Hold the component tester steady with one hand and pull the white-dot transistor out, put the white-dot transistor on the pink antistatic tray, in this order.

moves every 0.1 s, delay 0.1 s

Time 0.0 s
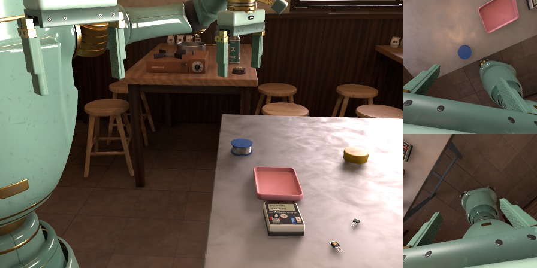C522 R457531380499600500433500426110e400481336 L520545462500600499432500426110e493521522

hold
R505502501500498498500 L500501494500502500500
R514506502500496495500 L501503484500505500500e511505487
R528513504499492490500 L503508469500509500500e518506475
R541521506498488485500 L505512454500514500500e524505462
R548528507497485482500 L506516444500517500500e525506456
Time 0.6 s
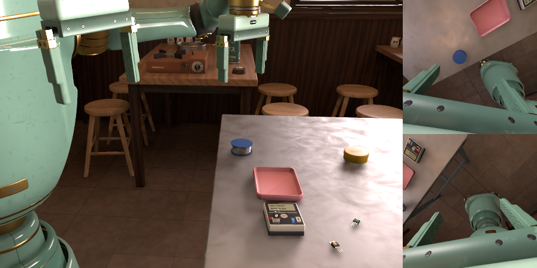C522 R467537382512599500441507419110e405485337 L521548450500600500424500436110e500524512

R550531507496484481500 L506518442500518500500e522503454
R548533507495484480500 L504519443500518499500e518502455
R546534507494485480500 L505520444499518499500e515507452
R545536507494485480500 L505523444499518500500
R545537507493485480500 L505525444499518500500
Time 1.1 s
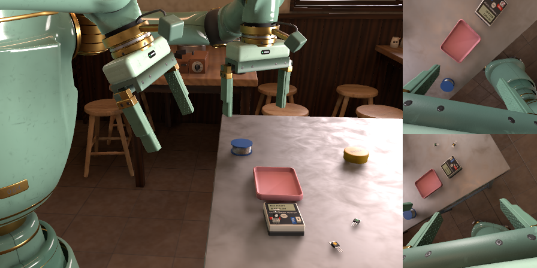C522 R493555386544590500470514406110e414499339 L525558420500600501407500463110e510527487

R543540507491486480500 L505527445499518499500
R541541507490487479500 L504528447499517499500
R537539507490488481500 L504529451499516500500
R531536506491490483500 L503528457499515500500
R523528504492492487500 L502523468499512500500
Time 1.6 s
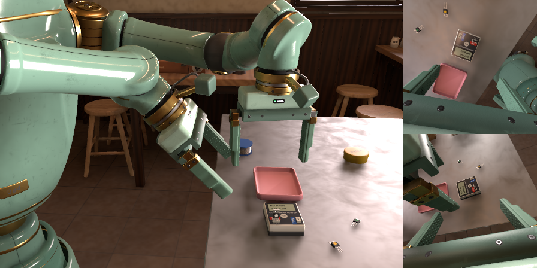C522 R513576389570571500495505400110e421517345 L529572394499600501400499493110e510538460

R514519503495495491500 L501515480499508499500e491517479
R507509502497497494500 L501508490499504499500
R502503501 L500504497
hold
R500500500
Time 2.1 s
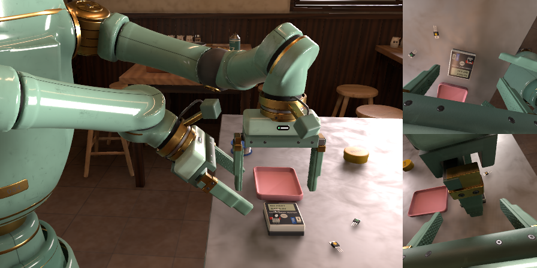C522 R517581390577564500500500400110e422523347 L530577388500600500400500500110e507542454

hold
hold
hold
R499498501 L499499501
hold
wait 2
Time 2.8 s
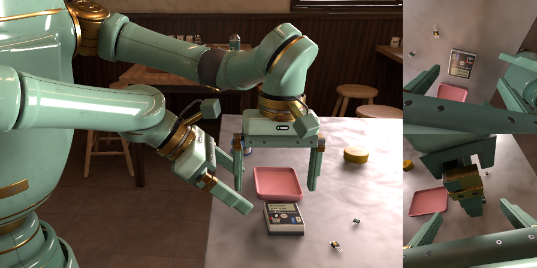C522 R517581390577564500500500400110e422523347 L529577388500600500400500500110e507542454

R503505499500500499482 L500502499500500500460
R508512498500500498500 L501504498500500500460
R514519497500500497500 L502507497500500500460
R517523496500500496500 L502509496500500500460
R517523498500500496500 L500509495500500500460
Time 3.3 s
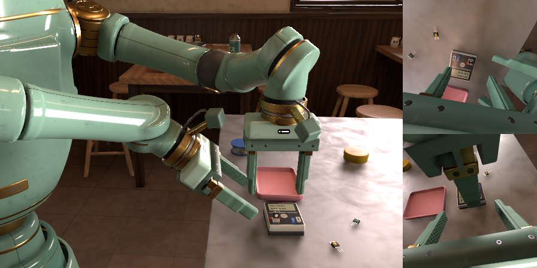C522 R522587389579562500500500400092e423530350 L530579387500600500400500500054e507544453

R516519499500500496500 L500508495500500500484
R512513500500500497500 L500505497
R507508500500500498500 L499503498
R503503500
hold
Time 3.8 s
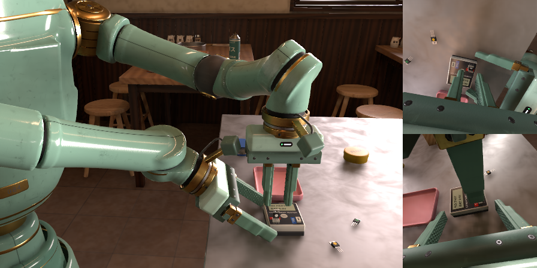C522 R528595389581558501501500400092e424538356 L530583385500600500400500500023e506546451

hold
hold
R499499500500501499460 L500503501
R499499500500501499460 L500508501
R500500500500500500460 L499511500499500499500
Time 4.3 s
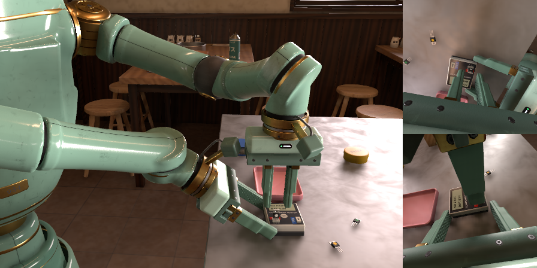C522 R528595388582557500500500400069e424538356 L531584385500600500400500500023e505547451

R500500500500500500490 L499512500
R500500501500500500490 L500510501
R499500501500500500490 L500506500
hold
hold
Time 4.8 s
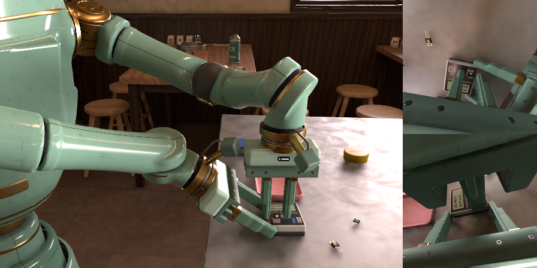C522 R528595388582557500500500400069e424538356 L530589385500600499400500500023e504550452

hold
hold
hold
L500500501500500500477
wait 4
L500498500
L500497500
R500500500 L500496500
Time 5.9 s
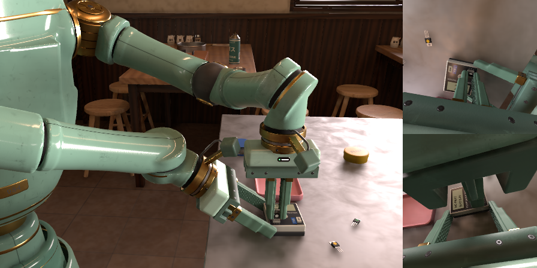C522 R528595389582557500500500400069e424538356 L531589385500600500400500500009e505549452

L499494500
L499493500
R499500500 L499491500
L499489500
L500488500
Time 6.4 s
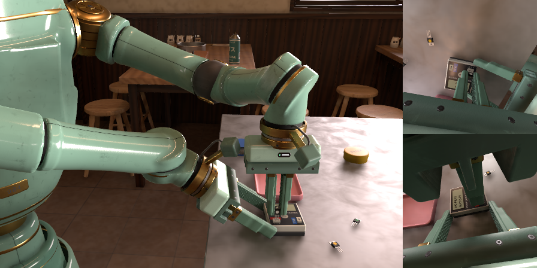C522 R528595388582557500500500400069e424538356 L530586385500600499400500500009e505547452

L500487500
L500489500
hold
hold
hold
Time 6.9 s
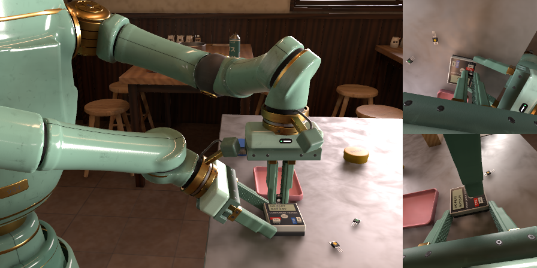C522 R528595388582557500500500400069e424538356 L531581385501600499400501500009e506545451

R500500500500500500531 L500496506497501501500
L502493513493502502500
L504492524487503504500e504513539
L506492533483505505500e501518551
L507495538481505504500e497519558
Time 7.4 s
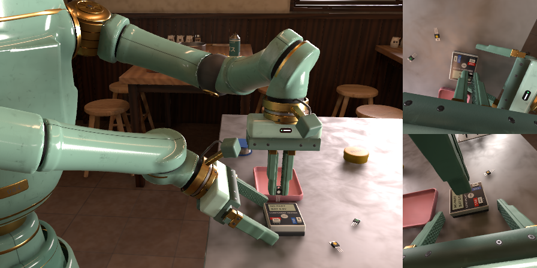C522 R528595388582557500500500400100e424538356 L532579392497599486400498504009e507549466

R499498501 L508498539481505504500e492518558
R495495500 L507502539481505504500e487518555
R491489500 L507504538480506504500
R483479501 L507507537480505503500
R477471502e492478475 L507510536481504502500
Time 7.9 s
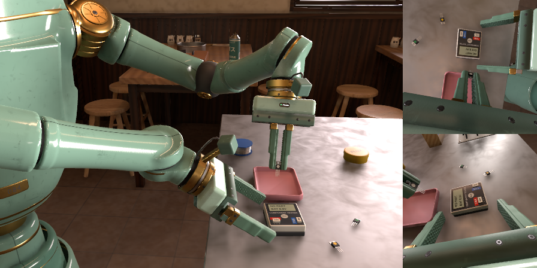C522 R526592388582557500500500400100e423534351 L535579412489588453401496515009e499558494

R473468501499499501500e490475474 L506512533482504501500
R474469500e490474478 L505513527485504501500
R480476500 L503511519489502501500
R487485501 L501508510494501501500
R494493501 L500505504497501500500
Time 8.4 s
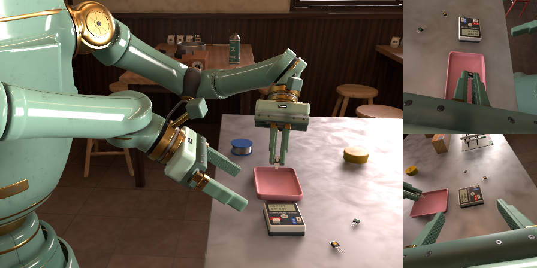C522 R514578388582558500501499400100e419523341 L538585426485572432402500521009e489565505

R498497500
hold
hold
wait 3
L499499499
hold
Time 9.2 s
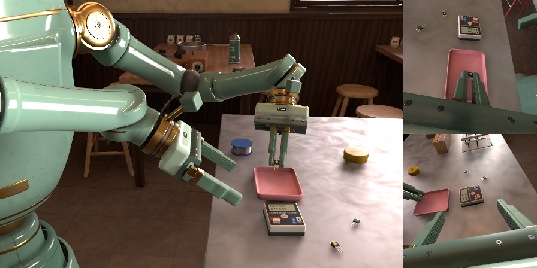C522 R513577389582558500501500400100e419523341 L538586427485571431402500522009e489566505

hold
hold
L499504498
L498509495
L498513495
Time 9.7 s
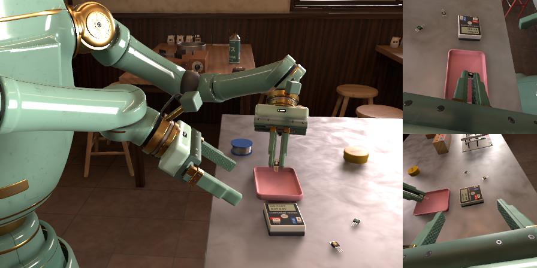C522 R513577389582558500501499400100e419523341 L537587425485571431402500522009e489567504

L499514496
L499511498
L499507499
hold
hold
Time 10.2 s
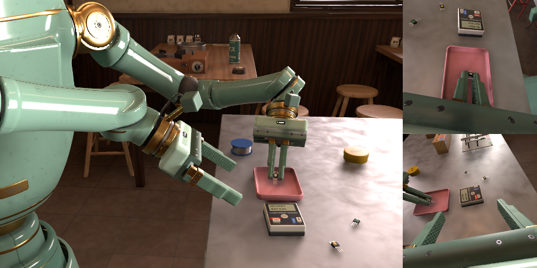C522 R513577389582558500501500400100e419523341 L537592424485571431402500522009e487570503

hold
hold
L499499501500500500523
hold
hold
L500500500
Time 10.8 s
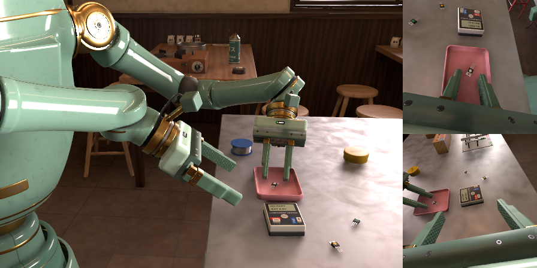C522 R513577389582558500501499400100e419523341 L537592424485571431402500522032e487569503

L500499500e500502497
L500495502
L501490505
L503482511
L504473516
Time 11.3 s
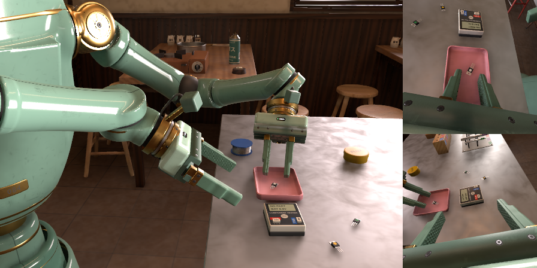C522 R513577389582558500501500400100e419523341 L538589427485571431402500522032e488568504

L505466521
L505463523
L505468520
L503477514e504486508
L501488507e502494503
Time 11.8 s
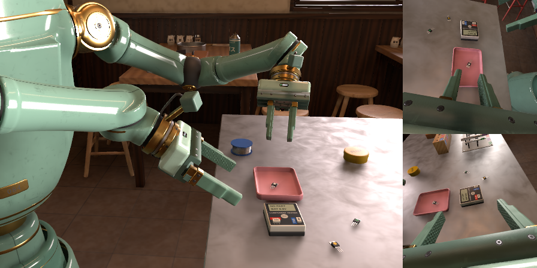C522 R513577389582558500501500400100e419523341 L540573437485571431402500522032e490557512

L500495502e501498500
hold
hold
hold
hold
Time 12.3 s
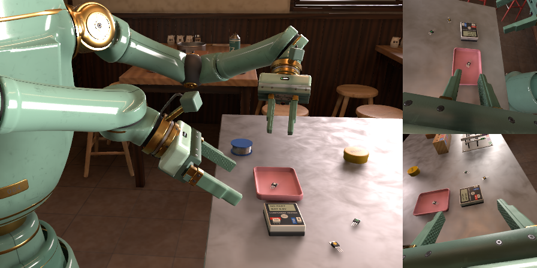C522 R513577389582558500501500400100e419523341 L540572437484571431402500522032e491556512

hold
hold
hold
hold
hold
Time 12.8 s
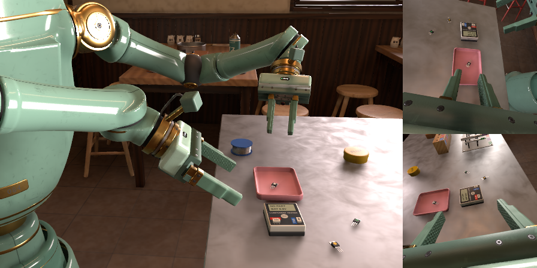C522 R513577389582558500501500400100e419523341 L540572437484571431402500522032e491556512

done
